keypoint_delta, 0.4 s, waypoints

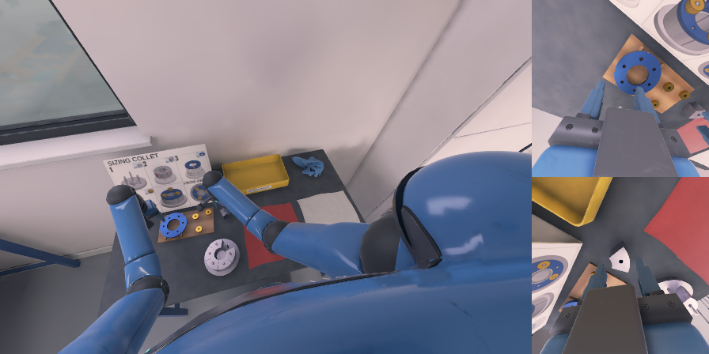R -195 805 402, 0 100 0, 85 0 -52, 54. L -463 760 310, 0 100 1, 80 0 59, 54. Base. Camera 876, 0 81 58, 100 0 0

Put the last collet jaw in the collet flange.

R498531500 L500500500 B500500500
